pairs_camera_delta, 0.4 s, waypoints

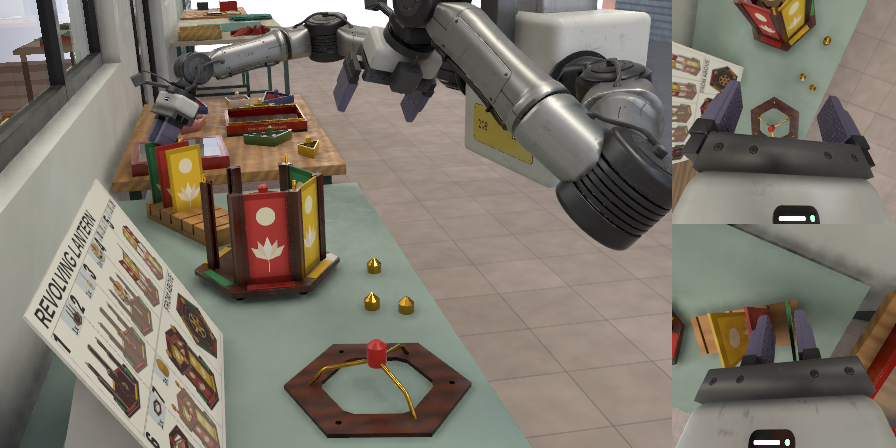R -383 -183 1619, -40 91 -7, -66 -24 72, 27. L 56 -169 1026, -36 62 70, 92 8 39, 94. Base. Camera 548, -3 -94 -35

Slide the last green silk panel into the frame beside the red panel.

R: position x=+0 y=+7 z=+3 rotation rx=+0.0 ry=+0.1 rz=+0.0 grip=-27 | L: position x=+0 y=+0 z=+0 | base forward=-1 left=+0 turn_left=+0.0
